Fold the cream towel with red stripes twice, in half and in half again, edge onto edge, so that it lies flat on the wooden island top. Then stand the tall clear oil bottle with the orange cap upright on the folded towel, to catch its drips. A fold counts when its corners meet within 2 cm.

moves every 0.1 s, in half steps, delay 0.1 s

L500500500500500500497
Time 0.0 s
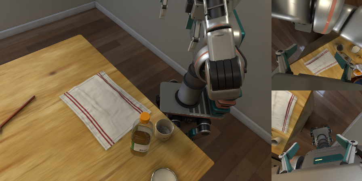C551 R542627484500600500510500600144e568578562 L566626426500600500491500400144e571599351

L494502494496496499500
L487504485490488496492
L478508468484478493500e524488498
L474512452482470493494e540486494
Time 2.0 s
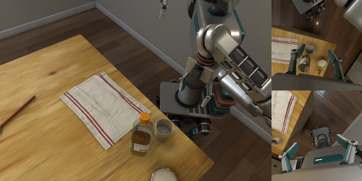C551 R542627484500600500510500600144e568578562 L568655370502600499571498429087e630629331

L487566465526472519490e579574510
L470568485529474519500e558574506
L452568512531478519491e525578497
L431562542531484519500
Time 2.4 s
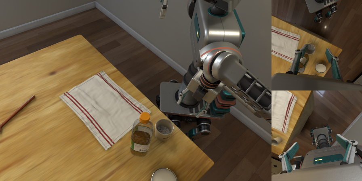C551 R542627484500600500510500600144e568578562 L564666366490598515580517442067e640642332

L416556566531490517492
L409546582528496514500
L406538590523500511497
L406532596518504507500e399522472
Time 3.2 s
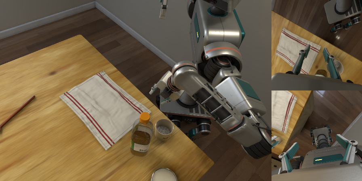C551 R542626484500600500510500600144e568578562 L534679394482591537577536448056e609652324

L408538578490518493500
L419546552480518492500
L441550518472518489500
L470554476464516488500
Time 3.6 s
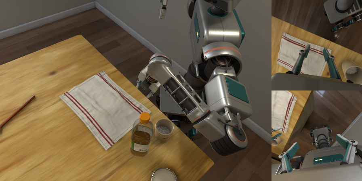C551 R542627484500600500510500600144e568578562 L520686403490595530573527437056e583651327

L498554442460512489500
L522554415460508489500
L533548409463504492500
L533536420470502493500
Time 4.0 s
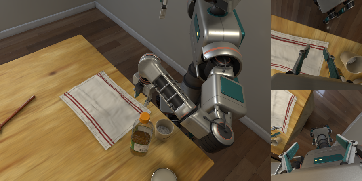C551 R542627484500600500510500600144e568578562 L522695392498600509570508429056e580652327

L525524443479502496500
L514512469
hold
hold
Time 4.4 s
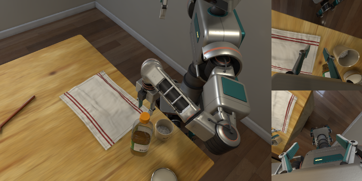C551 R542627484500600500510500600144e568578562 L525698385500600500570501428056e583652327

hold
hold
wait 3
Re501500501 Le500490500
hold
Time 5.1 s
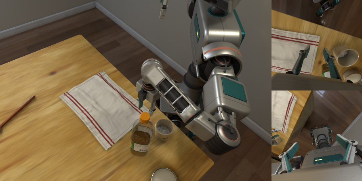C551 R542627484500600500510500600144e568578562 L525699385500600500569500428056e583652327

hold
hold
Re500500500 Le503490500
hold
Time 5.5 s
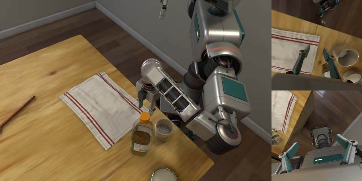C551 R542627484500600500510500600144e568578562 L525698385500600500569500428056e583651327

hold
Re500500500 Le503488500
hold
hold
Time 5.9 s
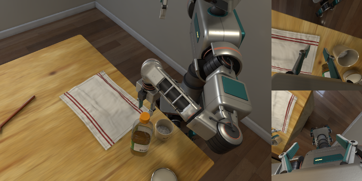C551 R542627484500600500510500600144e568578562 L525698385500600500570500428056e584649327

Le500488500
Re501500501 Le503488500
hold
Le506486503
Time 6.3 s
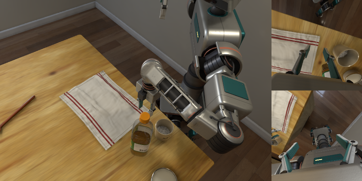C551 R542627484500600500510500600144e569578562 L525698385500600500569500428056e584648327

hold
Re500500500 Le503484500
hold
hold
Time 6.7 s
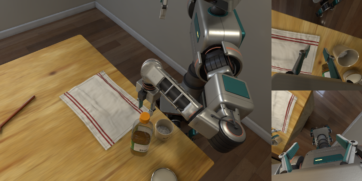C551 R542627484500600500510500600144e569578562 L525698385500600500570500428056e585645327

hold
hold
hold
L500502500500500500496
L507508507
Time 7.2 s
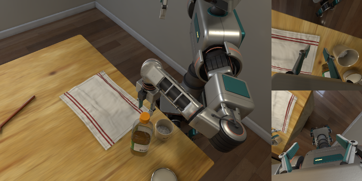C551 R542627484500600500510500600144e569578562 L525698385500600500570500428056e585645327

L514518514500500500486
L526534525
Re501500501 L533546532e500524497
L530552529
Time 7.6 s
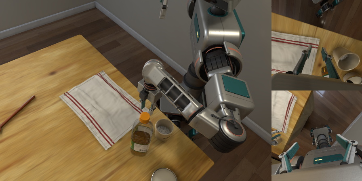C551 R542627484500600500510500600144e569578562 L528703388500600500569500428042e585647326

L520552520
L511546508
L504538504
L501524501
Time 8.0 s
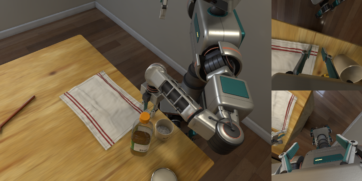C551 R542627484500600500510500600144e569578562 L531711391500600500570500428042e585650326

hold
hold
L503510497500498497497
hold
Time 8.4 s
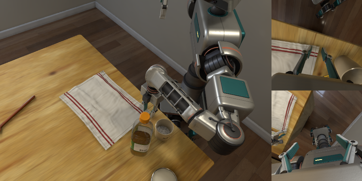C551 R542627484500600500510500600144e569578562 L531711391499600501570502428041e586650326

hold
L501510499497500497500
hold
hold
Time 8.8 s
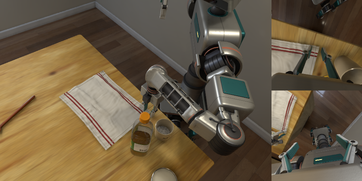C551 R542627484500600500510500600144e569578562 L531711391499600501570502429039e586650326

hold
L500508500497500497491
L497506503497500497481
L494508506
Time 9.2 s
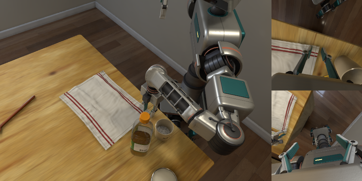C551 R542627484500600500510500600144e569578562 L530711391499600501570501429038e585650326

L492508509499500499471
L493508507
L493506507499500499495
L492508509499500499495
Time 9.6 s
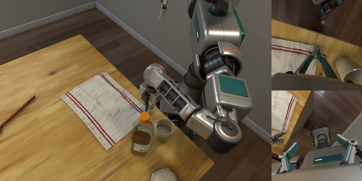C551 R542626484500600500510500600144e569578562 L529711392499600500570501429007e583648327

L490510510
hold
hold
hold
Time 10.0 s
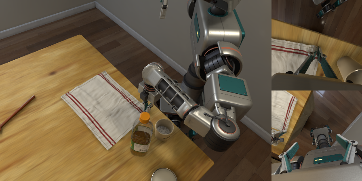C551 R542627484500600500510500600144e569578562 L528712394500600500570500429006e580646328

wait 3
L493492504
L487472510
L476440522
L471412533
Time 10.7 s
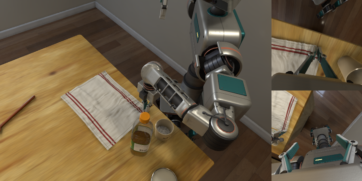C551 R542627484500600500510500600144e569578562 L526708395500600500570500429007e578644329

L460398544
L448400556
L436410569
L429418579
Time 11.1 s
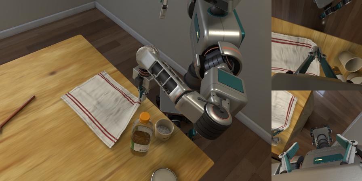C551 R542626484500600500510500600144e569578562 L518691403500600499570499429007e567632335

L422428586
L418438590
L414456594
L411474597
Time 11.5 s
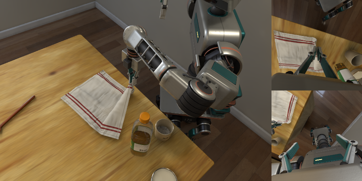C551 R542626484500600500510500600144e569578562 L505680418501600499570499429007e552620349

L409500599
L409522596
L412544593
L416560589
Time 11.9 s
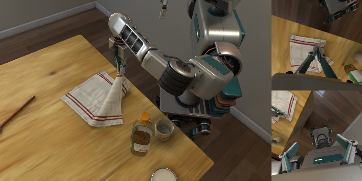C551 R542627484500600500510500600144e569578562 L490682434501600499570499429007e538617366

L422570583
L429574576
L439576563
L450576552
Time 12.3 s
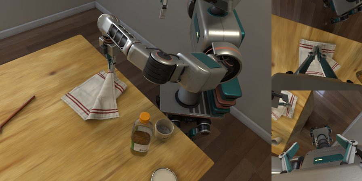C551 R542627484500600500510500600144e569578562 L478693448501600499570499429007e527623380

L458576540
L465572533
L471564527
L476552524501500501513
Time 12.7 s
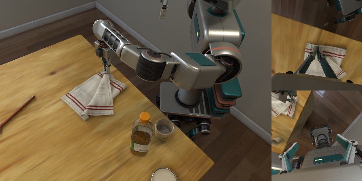C551 R542627484500600500510500600144e569578562 L472705454501600499570499429007e522630388

L483532517
L487514513501500501533
L489498509
L492494509
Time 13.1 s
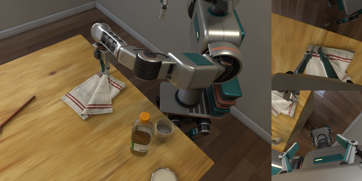C551 R542626484500600500510500600144e569578562 L469709457500600500570500429040e520632391

hold
hold
L500498500
hold
hold
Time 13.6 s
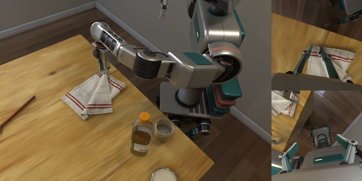C551 R542627484500600500510500600144e569578562 L469708458500600500570500429040e520632391

hold
Le502484507
Re500500500 Le507464513
Le510448521
Le515436528
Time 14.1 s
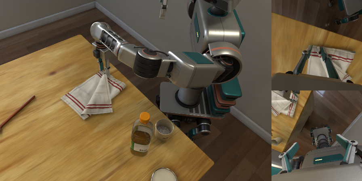C551 R542627484500600500510500600144e569578562 L469708458500600500570500429040e521628393

Le517434531
Le517436537
Le519438541
Le518442548
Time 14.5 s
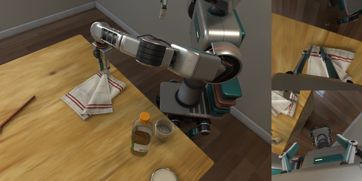C551 R542627484500600500510500600144e569578562 L469709458500600500570500429040e523617399

Le519444552
Le522448549
hold
hold
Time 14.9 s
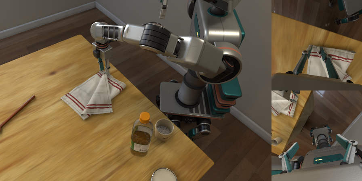C551 R542627484500600500510500600144e569578562 L469709458500600500570500429040e526609407

hold
hold
hold
L499496501
L500482500
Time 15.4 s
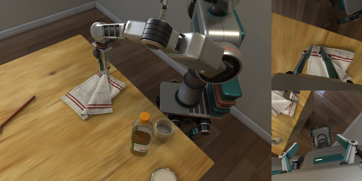C551 R542627484500600500510500600144e569578562 L469708457500600500570500429040e527608407

L500464497500498500503e507492484
L503440483500490500503e512488462
L508426463500482500504e516490438
L515442428500472500500e520500405
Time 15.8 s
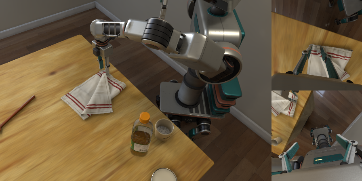C551 R542626484500600500510500600144e569577562 L469702456500600500572500431044e528606402

L521468398500464500500e524516378
L524492378500458500500e525536362
L525500371500456500505e531548360
L527504370499456499500e534558368
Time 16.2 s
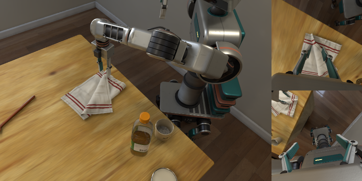C551 R542627484500600500510500600144e569578562 L472696440499600500585501447048e533611381

L527502370499456499500
L527502370499456499500e551540393
L527502370499456499504e557536402
L527502370499456499500e561534409
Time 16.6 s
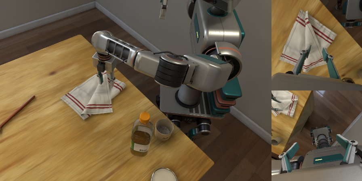C551 R542627484500600500510500600144e569578562 L476696418499600500595501470052e541618361

L527504370499456499500e561542414
L524504372499456499500e563542421
L524504381499458499503e559542431
L520502402499466499500
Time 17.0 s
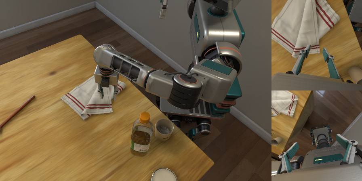C551 R542627484500600500510500600144e569578562 L481697397500600500600500495056e551625347

L516500426499474499500
L508500457
L503500480
hold
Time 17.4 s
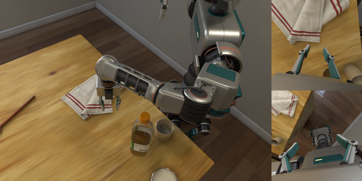C551 R542627484500600500510500600144e569578562 L483697385500600500600500509056e556628343

L501500499500500500500
hold
hold
hold
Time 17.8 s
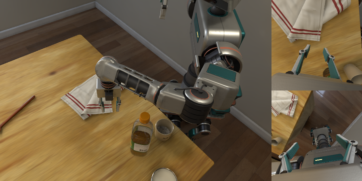C551 R542627484500600500510500600144e569578562 L483697384500600500600500510056e556628342

L499510510500496500496
L497520520500492500486
L496538535500486500500
L495550545500482500500
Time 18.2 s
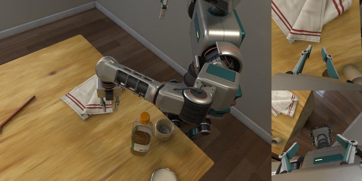C551 R542627484500600500510500600144e569578562 L483700387500600500599500513042e555629343

L496556541500484500500
L498554528
L499546513
L499538504501498501488
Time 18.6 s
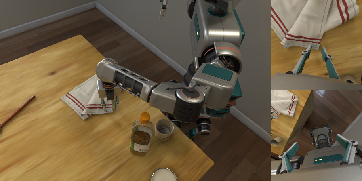C551 R542627484500600500510500600144e569578562 L482709392500600500598500520042e551632345

L494524500
L490512499500500500478
L489508497
L489508497500500500468
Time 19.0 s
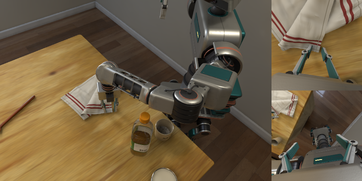C551 R542626484500600500510500600144e569578562 L481711392500600500598500521041e550633346

L487508496
L490510496501500499468
L490508496
L489510497
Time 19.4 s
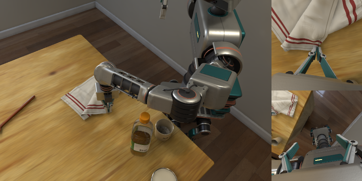C551 R542626484500600500510500600144e569578562 L479711392499600500598501521003e549633346

L491512497
hold
hold
hold
L493496499499502501500
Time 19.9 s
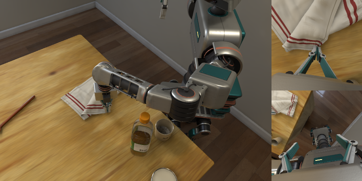C551 R542627484500600500510500600144e569578562 L478711392500600501598500521003e548633347

L484478502497506503500
L469450506494514506500
L456422513493522510500
L444416518492530514500
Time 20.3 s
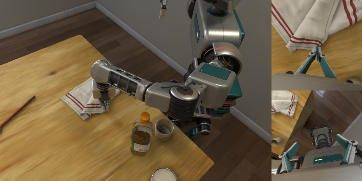C551 R542627484500600500510500600144e569578562 L475707392498600499599502516003e548631348

L435428521490534516500
L430444521490538516500
L428454522489540517500
L428460522490540519500
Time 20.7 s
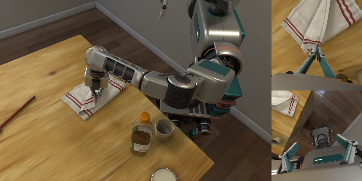C551 R542627484500600500510500600144e569578562 L463694396488599495599511493003e543624356

L428468522490540519500
L427480521490540519500
L427492521490540519500
L425506522490540519500
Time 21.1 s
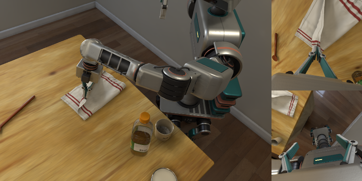C551 R542627484500600500510500600144e569578562 L451690400477597493593520470003e539623361

L425518522490538519500
L425530522490538519500
L425542522490538519500
L424550524492538517500
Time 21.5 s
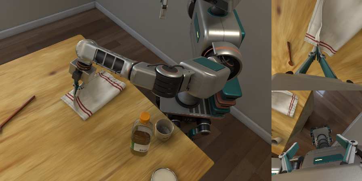C551 R542627484500600500510500600144e569578562 L440693403468594494584526452003e535625365

L425558522492536517500
L432562521493530513500
L442564516494522511500
L455556512497514509500
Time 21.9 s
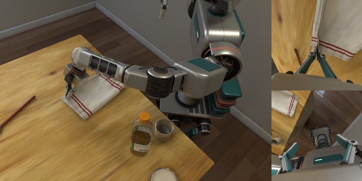C551 R542627484500600500510500600144e569578562 L427704407459591497569529434003e528634370

L466548509499508504529
L479530505500504503500
hold
hold
